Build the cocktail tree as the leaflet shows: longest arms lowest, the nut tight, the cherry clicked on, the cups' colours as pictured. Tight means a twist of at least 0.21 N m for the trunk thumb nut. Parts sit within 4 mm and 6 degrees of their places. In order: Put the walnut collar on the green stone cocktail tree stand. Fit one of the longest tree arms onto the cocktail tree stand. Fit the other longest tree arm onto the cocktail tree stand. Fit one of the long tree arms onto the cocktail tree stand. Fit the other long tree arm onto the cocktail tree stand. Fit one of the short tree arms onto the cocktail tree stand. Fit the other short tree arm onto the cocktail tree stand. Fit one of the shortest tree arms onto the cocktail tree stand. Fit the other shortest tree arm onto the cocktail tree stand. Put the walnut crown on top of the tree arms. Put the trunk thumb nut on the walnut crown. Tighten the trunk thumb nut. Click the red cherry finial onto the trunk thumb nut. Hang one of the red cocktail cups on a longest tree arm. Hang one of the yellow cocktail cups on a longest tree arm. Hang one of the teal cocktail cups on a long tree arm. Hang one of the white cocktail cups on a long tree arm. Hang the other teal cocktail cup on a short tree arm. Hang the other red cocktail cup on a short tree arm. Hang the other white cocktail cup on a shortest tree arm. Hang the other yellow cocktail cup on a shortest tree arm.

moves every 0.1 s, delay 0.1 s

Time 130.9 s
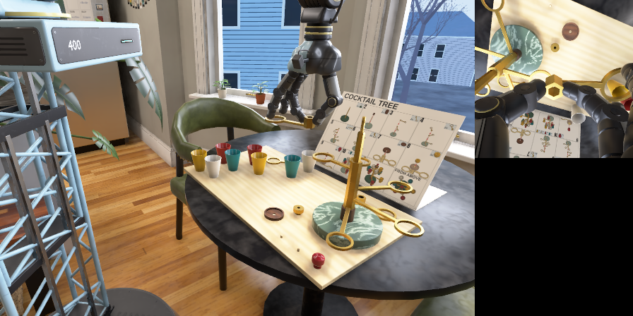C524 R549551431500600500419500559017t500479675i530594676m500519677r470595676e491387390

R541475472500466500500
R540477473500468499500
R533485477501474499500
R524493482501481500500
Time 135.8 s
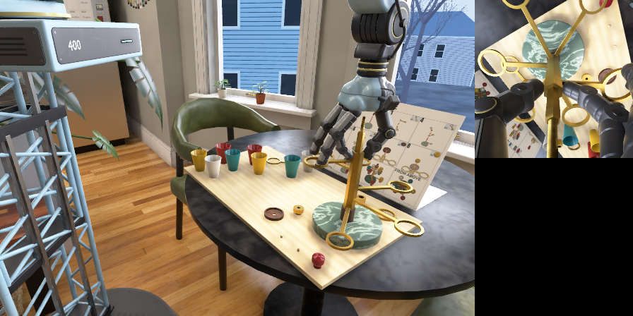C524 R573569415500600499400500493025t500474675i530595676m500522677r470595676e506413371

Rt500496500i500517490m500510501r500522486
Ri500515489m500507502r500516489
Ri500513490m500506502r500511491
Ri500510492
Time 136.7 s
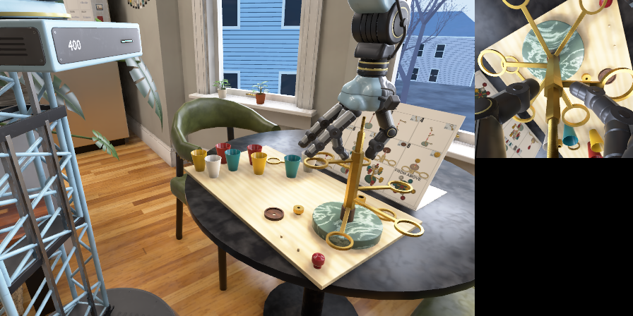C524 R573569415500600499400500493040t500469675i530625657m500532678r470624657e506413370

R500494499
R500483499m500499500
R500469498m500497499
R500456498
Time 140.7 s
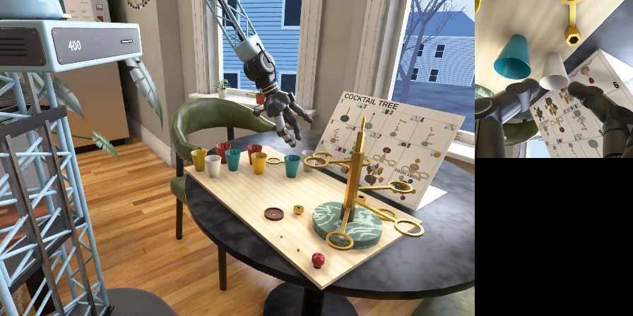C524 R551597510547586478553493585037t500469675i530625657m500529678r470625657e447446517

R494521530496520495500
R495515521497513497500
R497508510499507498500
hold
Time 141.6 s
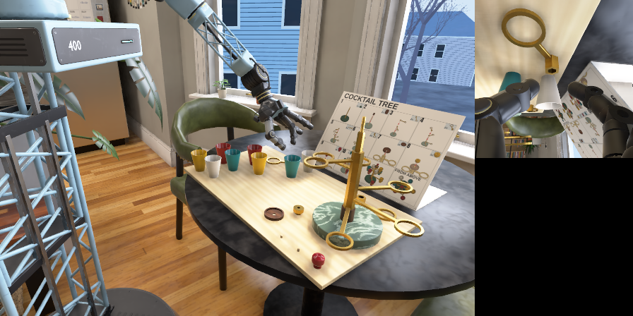C524 R548604522544581462573492568037t500469675i530625657m500529678r470625657e437464523

R502500498
hold
R501500498
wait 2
R502505496
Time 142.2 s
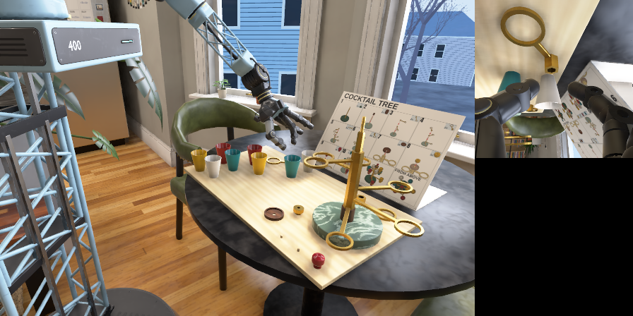C524 R549604522544581462573492568037t500469675i530625657m500529678r470625657e438464523

R505510492
R509517488500501500500
R510522487
R508524489
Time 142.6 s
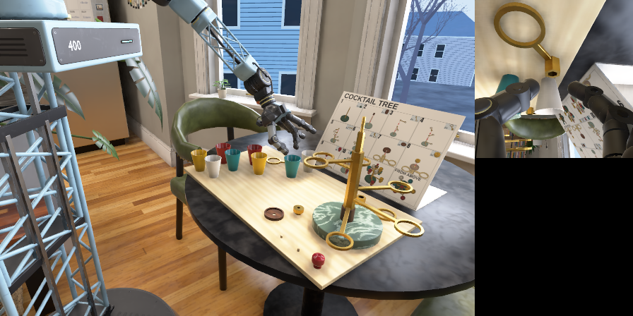C524 R552611518543581461574493567037t500469675i530625657m500529678r470625657e442469522

R505522492500500500500
R502515496
R500510498
hold
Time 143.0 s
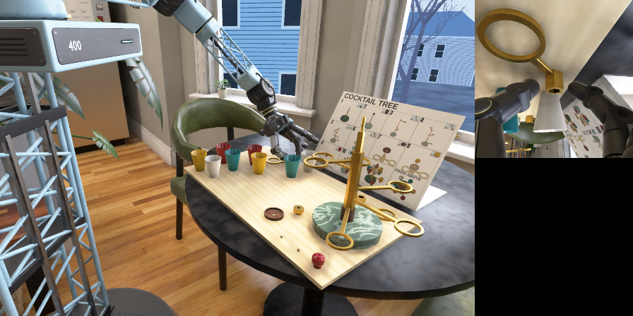C524 R553617517543581461574493567037t500469675i530625657m500529678r470625657e444475522

hold
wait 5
Rt500502500m500497500
Rt500506500m500493500
Rt500509500m500490500
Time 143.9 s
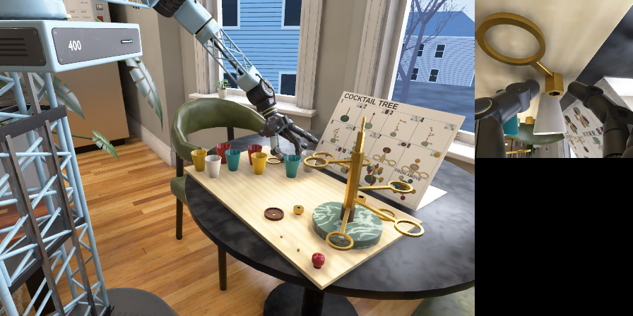C524 R553618517543581461574493567035t500469675i530625657m500528678r470625657e444476522

Rt500504501m500499500
Rt500506499i500498501m500491497r500497502
Rt500514495i500495504m500478491r500494505
Rt500522491i500493506m500466484r500492506
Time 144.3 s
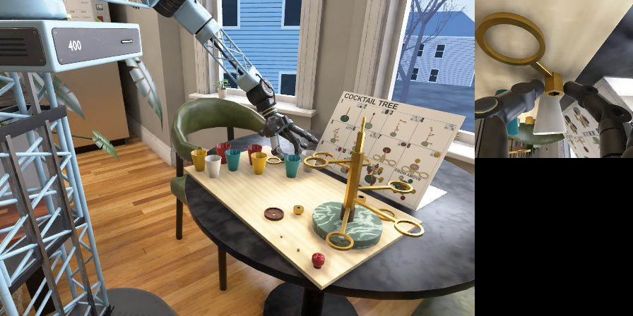C524 R553618517543581461574493567024t500475676i530624658m500522678r470624657e444476522

Rt500523490i500492506m500467484r500492506
Ri500492506r500492506
Ri500492506r500492505
Ri500492505m500468485r500492505
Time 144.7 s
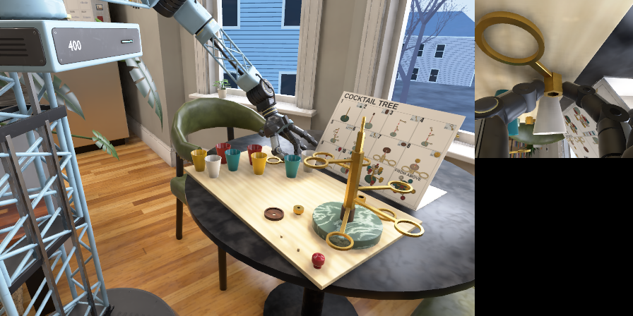C524 R553618517544581461574493567017t500477675i530615665m500518676r470615664e444476522

Rt500521491i500492505m500469485r500492505
R500499499i500492505r500493504
R500496498i500492505r500494504
R500488498i500492505r500494504
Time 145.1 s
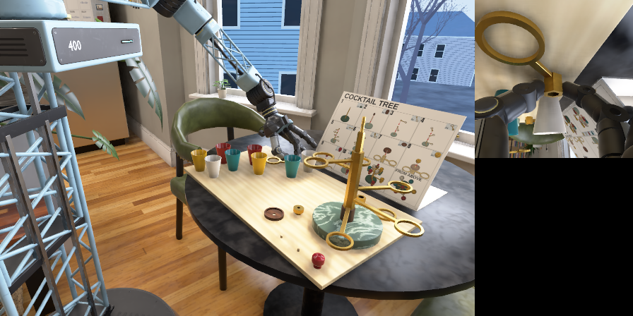C524 R553618517544581461574493567017t500477675i530605671m500518676r470606670e444475522

R501478496
R502466492500497500500m500469486r500493504
R503458484500494500500i500499500r500493504
R503454475500491500500
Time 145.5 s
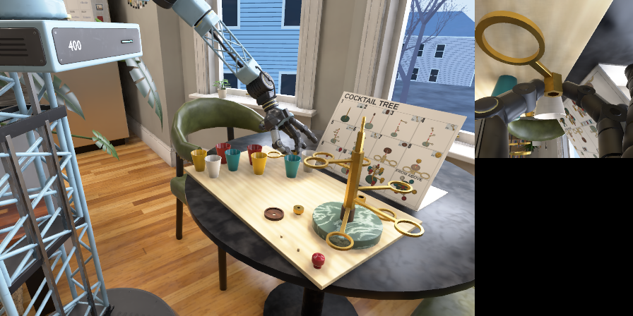C524 R553609515544581462572493569017t500477675i530598675m500518676r470601673e443467522

R504456467500488501500
R505459460500485501500t500520492i500498501m500470486r500498501
R506461456500483501500i500497501m500471486
R506463453500481501500t500519492
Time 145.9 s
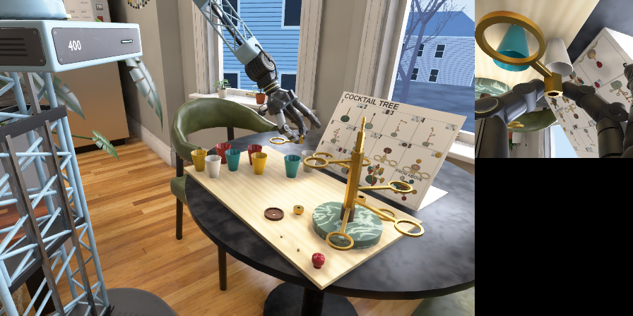C524 R556590503550581471559493581017t500477675i530598675m500518677r470595676e445444517

R506465452501481501500m500472487
R506468451501481501500i500499500
R507468450500481501500
R507468450500481501500
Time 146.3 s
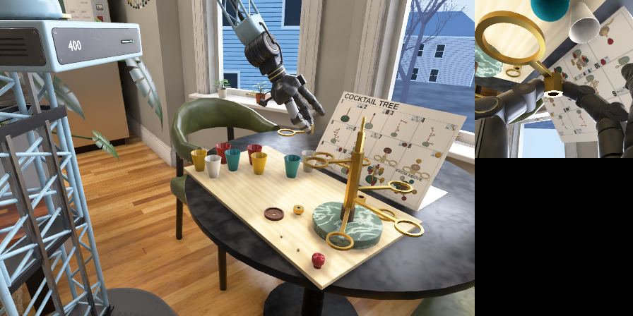C524 R559574484556582487533492594018t500477675i530595676m500518677r470595676e456421503

R507468451500481501500
R507470451501481501500
R507472453501482501500
R508474454501484501500
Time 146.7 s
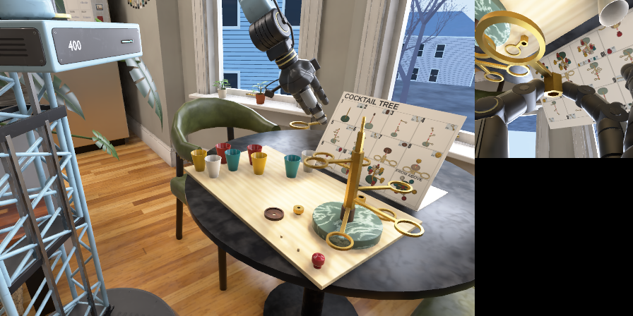C524 R562560464557582503505493600018t500477675i530594676m500518677r470595676e470403481

R508476457500485501500
R508478457500485501500
R508479457500484501500
R508479455501484501500
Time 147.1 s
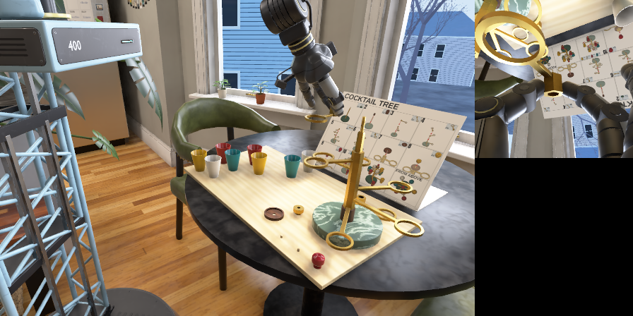C524 R566548445553583517479494598018t500477675i530594676m500518677r470595676e481389451

R509479453501484501500
R510480450500483501500
R509484450500483501500
R508492458500486501500
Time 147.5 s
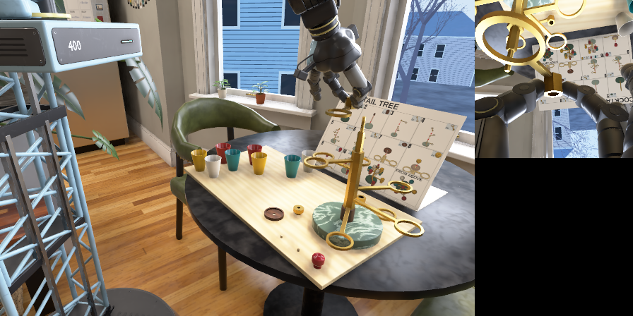C524 R569540428548583528458494591018t500477675i530594676m500518677r470595676e484384433

R506500469500490501500
R504505484500495501500
R502506493
R501504497500500500500
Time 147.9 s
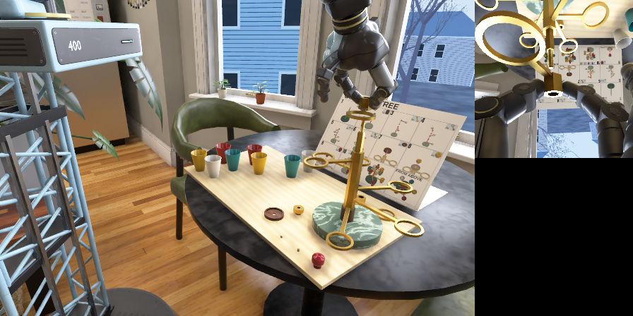C524 R572538415542584535444493583018t500477675i530594676m500518677r470595676e489386422

hold
hold
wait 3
R500502498
Re497501519
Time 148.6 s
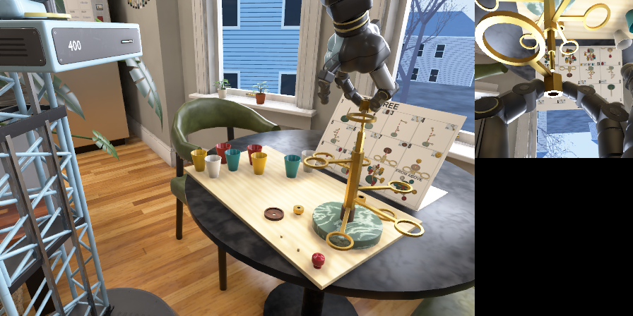C524 R572539415542584535445493583018t500477675i530594676m500518677r470595676e489387422

R500502499
hold
hold
R500503498501499499500
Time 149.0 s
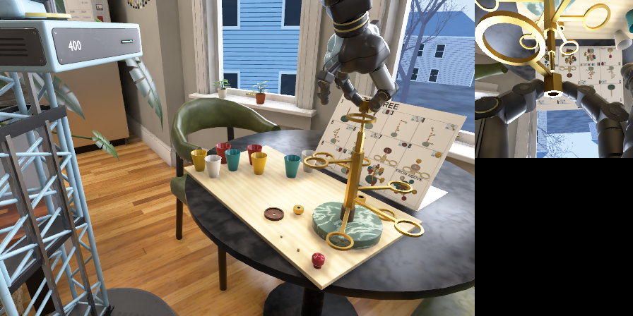C524 R572539415542584535445493583018t500477675i530594676m500518677r470595676e490387423

R500506499502499498500
R501511499502499498500
R501514498502499498500
R500518498
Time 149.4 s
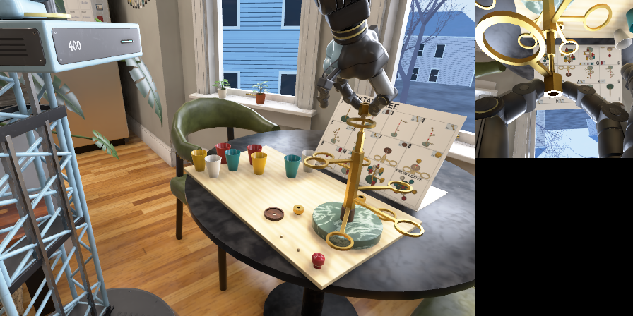C524 R572543415544582538443493582018t500477675i530594676m500518677r470595676e493390422

R500520499
R500519499
R501517499
R500515498
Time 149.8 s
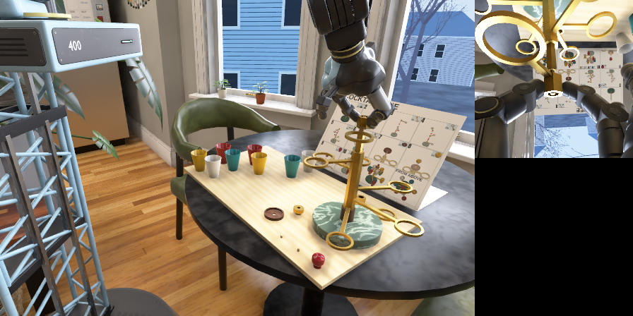C524 R572549415544581538443492582018t500477675i530594676m500518677r470595676e497394422

R500513498
R500513498
R500514499
R500515499
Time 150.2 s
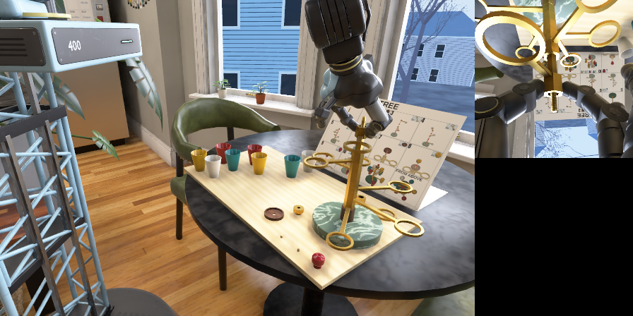C524 R572556415544581538443492582018t500477675i530594676m500518677r470595676e501400422

R500517499
R500518499
R501516499
R500511499
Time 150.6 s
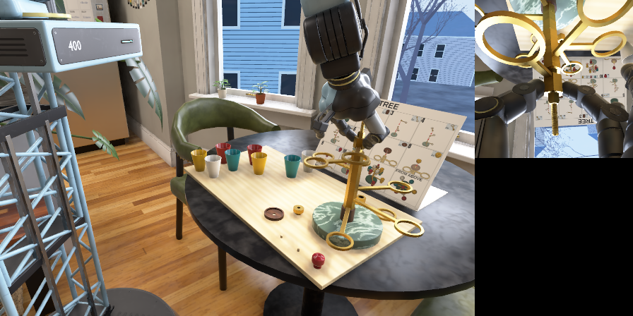C524 R572562415544581538443492582018t500477675i530594676m500518677r470595676e504404422

R500507498
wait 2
R501503499t500514495m500478491
Rt500505499m500492498
Rt500499500m500500501
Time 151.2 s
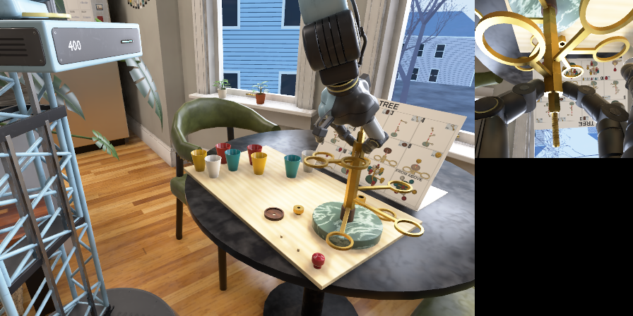C524 R572564415544581538443492582019t500477675i530594676m500519677r470595676e505406422

Rm500501500
Rt500499500
Rt500499500m500500499
Rt500497499m500502499
Rt500493500i500510495m500508500r500510495
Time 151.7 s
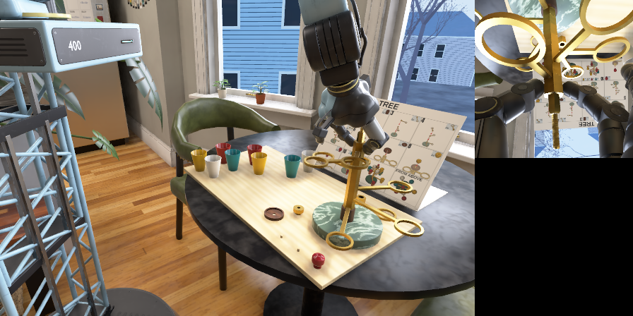C524 R572564415544581538443492582022t500475675i530594676m500521677r470595676e505406422

Rt500492500i500517491m500509500r500517491
Rt500495501i500517491m500506501r500519489
Rt500498501i500519487r500516489
Rt500500501i500514490r500512491
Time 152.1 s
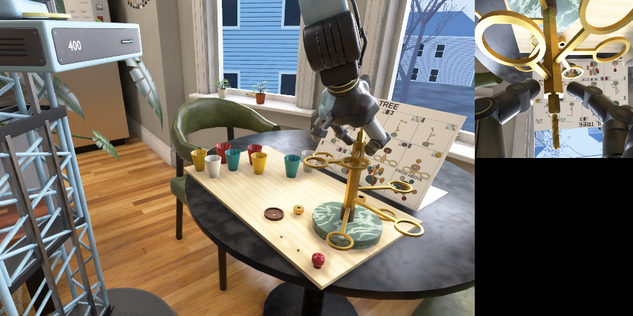C524 R572564415544581538443492582036t500469675i530608669m500528677r470609669e505406422

Ri500511491r500510492
Ri500506495r500507494
hold
R500500498
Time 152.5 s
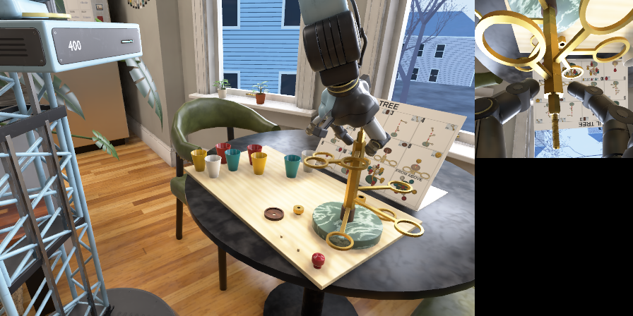C524 R572564415544581538443492582037t500469676i530623658m500529678r470623659e505406422

R498497497i500501499
R495493496
R489487493500502500500
R484482492500506500500
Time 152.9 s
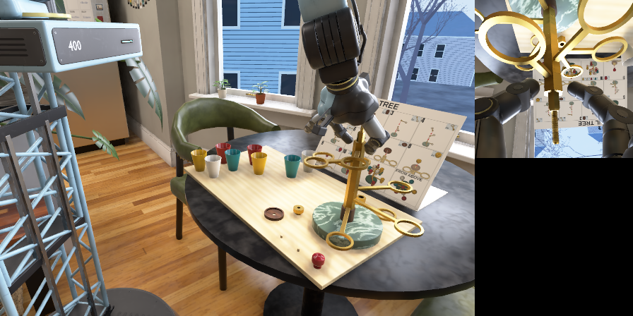C524 R571562414544581538443493582037t500469676i530624657m500529678r470624657e503403421

R483483496500514500500e477476529
R487486503500522501500e475477541
R492489510499528501500
R497491513499531501500
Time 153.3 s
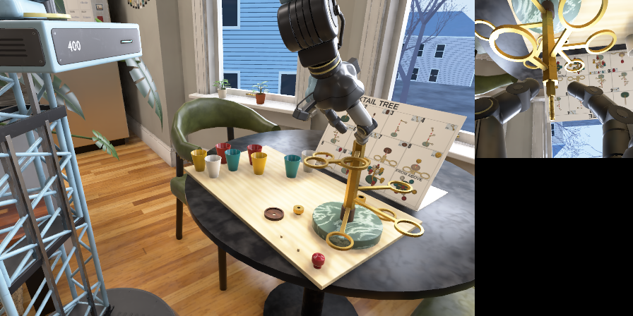C524 R565555413550581529460492591037t500469676i530624657m500529678r470624657e497396425

R499492513499532501500
R501493513499531501500
R502495513499531501500
R504495514499531501500
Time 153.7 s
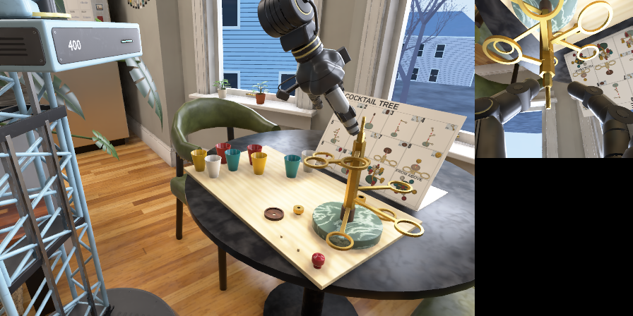C524 R564551419557582501510492599037t500469676i530624657m500529678r470624657e484390446

R506495514499532501500
R507495514499533501500
R509496514499534501500
R511497515499534501500
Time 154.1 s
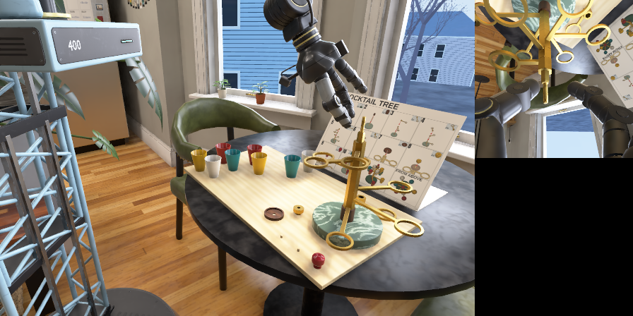C524 R566548424551583479549492587037t500469676i530624657m500529678r470624657e477392461

R512499514499533501500
R513500513500533500500
R515502512500534500500
R517504512500534501500
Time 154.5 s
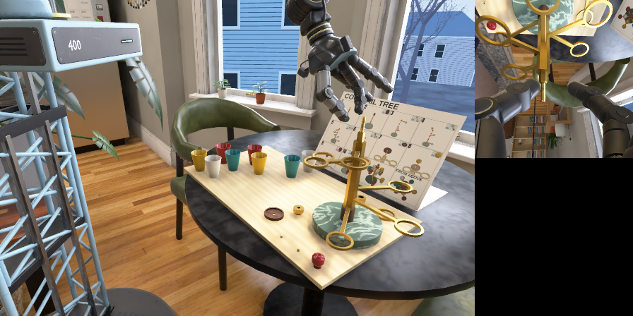C524 R570547431531584456588492547037t500469676i530624657m500529678r470624657e472408484

R519505512500533501500
R520506511500533500500
R521507509500533500500
R523508508501532500500
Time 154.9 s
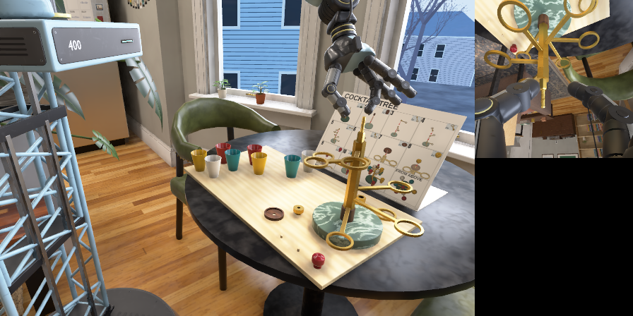C524 R576548436509585447600493505037t500469676i530624657m500529678r470624657e478422489

R525510508501532500500
R525510507501532500500
R525511506501530500500
R525511505502528500500
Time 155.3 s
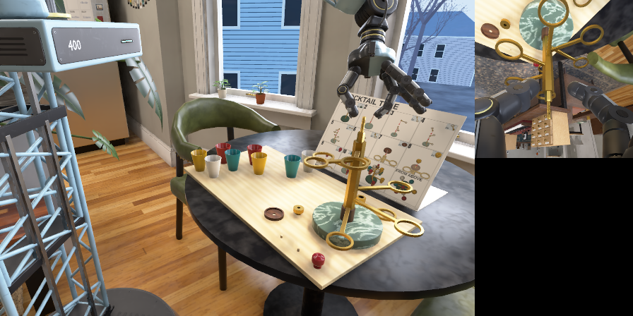C524 R585551441483585450590493458037t500469676i530624657m500529678r470624657e493441483

R522511503502525500500
R516508501501518500500
R510506500501511500500
hold
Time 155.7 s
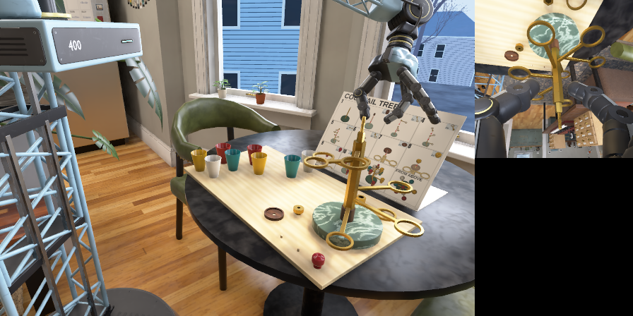C524 R594555445466585459569493428037t500469676i530624657m500529678r470624657e508457467

R501501497501502499500
hold
R500500498501500500500
hold
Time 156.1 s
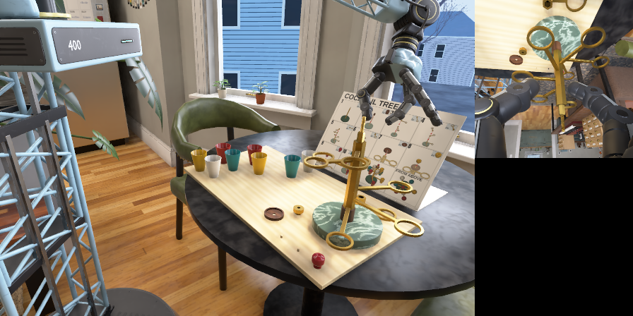C524 R595555445465585461566493425037t500469676i530624657m500529678r470624657e509457466

hold
hold
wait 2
R499500498
hold
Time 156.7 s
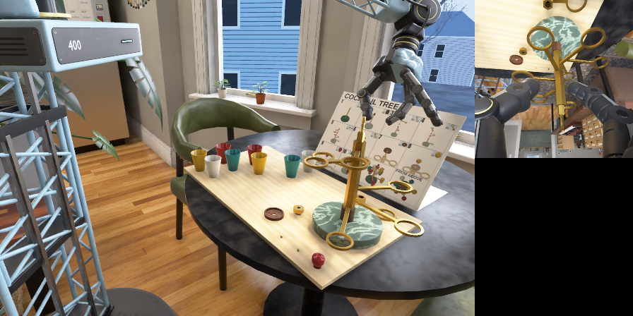C524 R595555444465585462567494426037t500469676i530624657m500529678r470624657e509457466

hold
hold
R498501499
R497501499 B502500500
R495500499 B504500500
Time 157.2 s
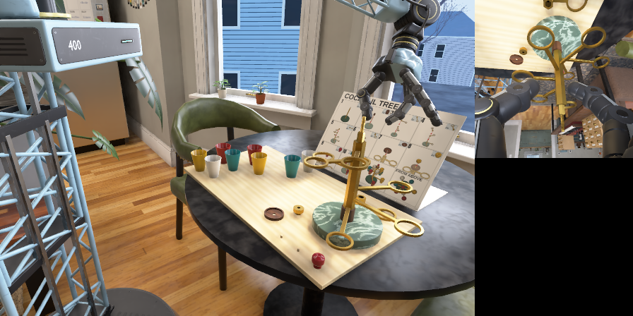C524 R595555445465585462567494426037t500469676i530624657m500529678r470624657e509457466

R493501500 B507500500
R490501500 B509500500
R489501500 B511500500
R487501500 B513500499
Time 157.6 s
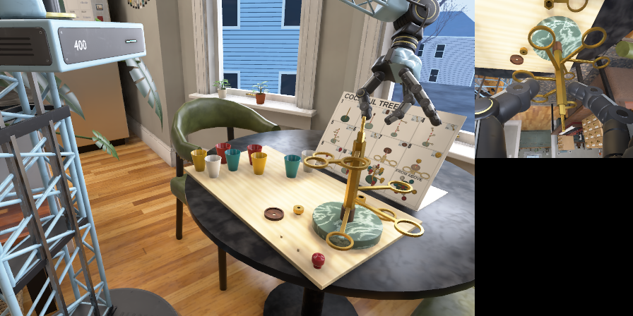C524 R595555445465586462567494426037t500469676i530624657m500529678r470624657e510454469

R486500501 B514500499
R482499502e489505519 B516500500
R477496503 B517500501
R477495504 B516500500
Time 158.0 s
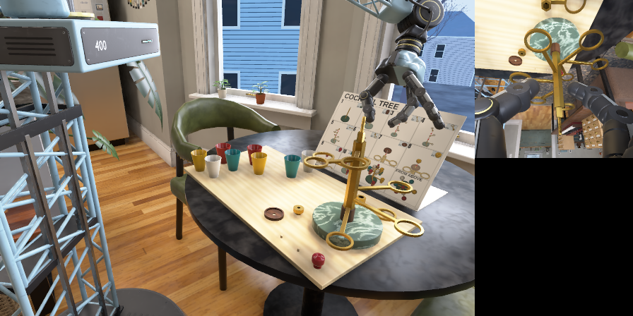C524 R596556444465585462567494426037t500469676i530624657m500529678r470624657e510447476

R480496502 B515500500
R483498501 B514500500
R486499501 B512500501
R488500502 B510500501
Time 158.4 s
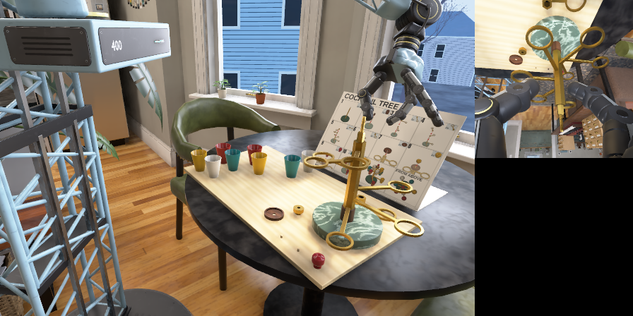C524 R595556444465586462566494425037t500469676i530624657m500529678r470624657e511442479

R489499502 B508500501
R492499501 B507500501
R494500500 B504500502
hold
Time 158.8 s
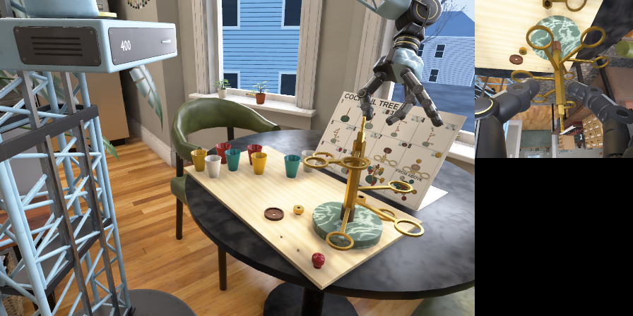C524 R595556444465585462566494425037t500469676i530624657m500529678r470624657e512440480

hold
hold
R500500496
hold
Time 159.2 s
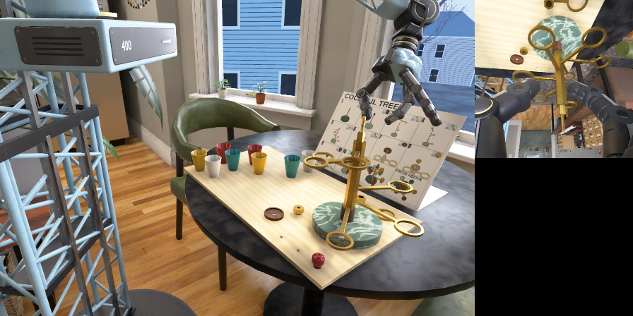C524 R595556445465585462567494426037t500469676i530624657m500529678r470624657e512440481

hold
hold
R499505501
R502512503
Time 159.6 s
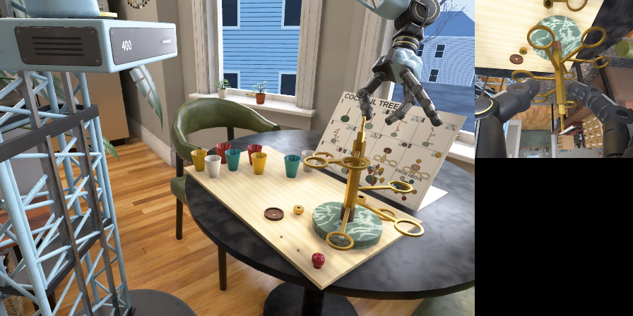C524 R595556444465585462567494426037t500469676i530624657m500529678r470624657e512440480

R508523506
R513531508
R513537509
R512539509
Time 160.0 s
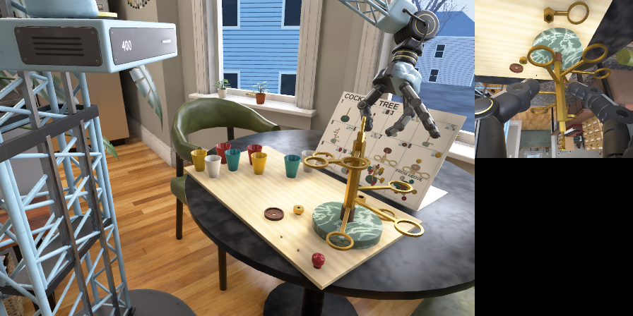C524 R599566448465585461567494426037t500469676i530624657m500529678r470624657e516448479

R509540507
R507540504e516564484
R503539501
R498537499
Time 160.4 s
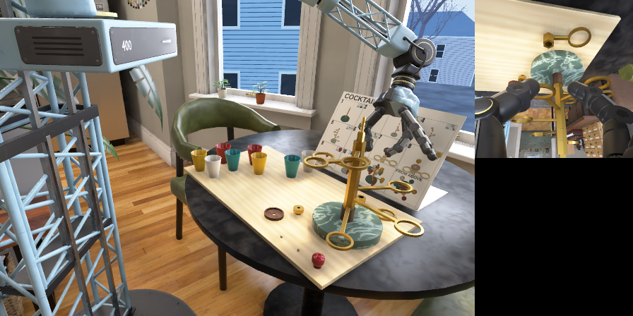C524 R603583452464585461567494426037t500469676i530624657m500529678r470624657e521463476

R495534495
R493531494
R494527494
R494522495
